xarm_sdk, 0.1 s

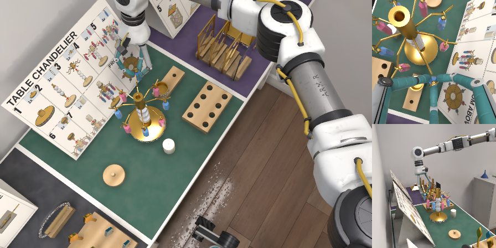R 617 -382 170, -5 23 -97, 97 -23 -11, 13, tips 0 -13 199, 11 6 199, -11 6 199. Base. Camera 227 -51 1078, 19 -28 -94, -84 -54 -1
arm.set_servo_cartesian([617.1, -382.1, 170.3, -173.7, -12.0, 75.0])
arm.set_gripper_position(61)
arm.move_thumb(0.0, -13.4, 198.7)
arm.move_index(10.8, 5.7, 199.1)
arm.move_middle(-10.9, 6.0, 199.0)
base.move(0.0, 0.0, 0.0)

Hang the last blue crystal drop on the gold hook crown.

arm.set_servo_cartesian([617.8, -377.5, 170.5, -173.7, -12.2, 76.3])
arm.set_gripper_position(0)
arm.move_thumb(0.0, -6.8, 196.6)
arm.move_index(0.7, 0.9, 195.4)
arm.move_middle(-1.6, 0.3, 195.2)
base.move(0.1, 0.0, 0.0)
